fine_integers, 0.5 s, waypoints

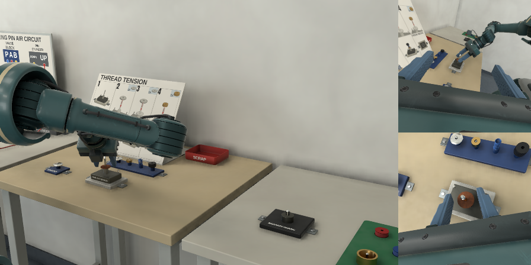R 435 -165 66, 61 17 -78, 28 -96 1, 45. L 456 165 242, -3 -100 -7, -100 2 6, 110. Base. Camera -757 -913 574, 90 33 -29, 34 -94 -1
43542,-16528,6619,-28534,-4147,-10113,4481,45600,16520,24205,12683,-12300,11128,11000,0,0,0

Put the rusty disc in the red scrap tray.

43508,-16525,6634,-28539,-4150,-10073,0,45580,16524,24232,12683,-12297,11128,11000,-5,3,0
